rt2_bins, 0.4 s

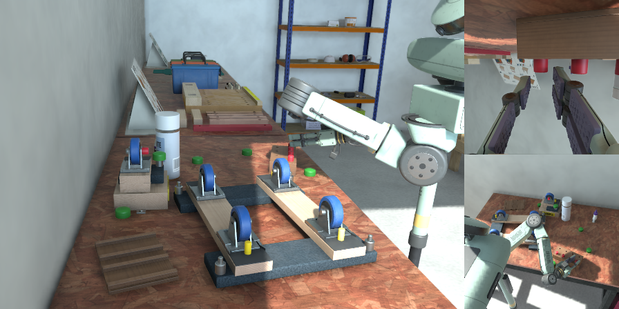R 413 -489 81, 83 -50 -24, 51 86 0, 30. Base. Camera 863 976 513, -14 -94 -31, -99 14 3

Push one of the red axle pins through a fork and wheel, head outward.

0 128 128 122 128 128 128 191 128 128 128
